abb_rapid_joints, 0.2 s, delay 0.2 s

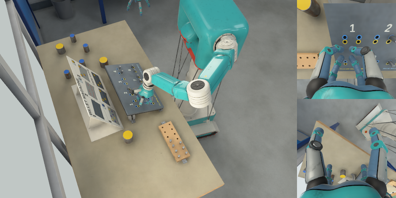R joints 58 101 -57 130 100 -80 -45, 322 -399 215, 0 0 -100, 0 100 0, 126, tips 0 -73 123, 72 0 123, 0 72 123, -72 0 123. L joints 83 65 -94 114 -108 64 37, 464 268 121, 26 4 -97, 79 -58 19, 22, tips 0 17 123, 17 0 123, 0 -18 123, -17 0 123. Torso joints 513. Base. Camera 625 998 1303, -14 -52 -84, -97 26 0
T_ROB_R: MoveAbsJ [57.9,100.6,-57.1,129.8,99.8,-80.5,-45.3], vmax, fine, tool0;
T_ROB_R: g_MoveTo 126.1;
T_ROB_R: Set_thumb [0.0,-72.6,123.2];
T_ROB_R: Set_index [72.4,0.0,123.3];
T_ROB_R: Set_middle [0.0,72.4,123.3];
T_ROB_R: Set_ring [-72.4,0.0,123.3];
T_ROB_L: MoveAbsJ [83.0,65.2,-94.4,114.2,-107.5,63.8,36.5], vmax, fine, tool0;
T_ROB_L: g_MoveTo 21.5;
T_ROB_L: Set_thumb [0.0,17.4,123.4];
T_ROB_L: Set_index [17.3,0.0,122.8];
T_ROB_L: Set_middle [0.0,-17.5,123.3];
T_ROB_L: Set_ring [-17.2,0.0,122.8];
Set_torso [512.8];
Set_base [0.0,0.0,0.0];

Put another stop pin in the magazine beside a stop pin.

T_ROB_R: MoveAbsJ [58.1,100.7,-57.0,129.8,100.0,-80.6,-45.4], vmax, fine, tool0;
T_ROB_L: MoveAbsJ [79.8,79.0,-98.1,114.7,-99.4,58.3,19.8], vmax, fine, tool0;
T_ROB_L: g_MoveTo 21.8;
T_ROB_L: Set_thumb [0.0,18.2,123.4];
T_ROB_L: Set_index [17.4,0.0,122.8];
T_ROB_L: Set_middle [0.0,-17.7,123.3];
T_ROB_L: Set_ring [-17.3,0.0,122.8];
Set_torso [511.5];
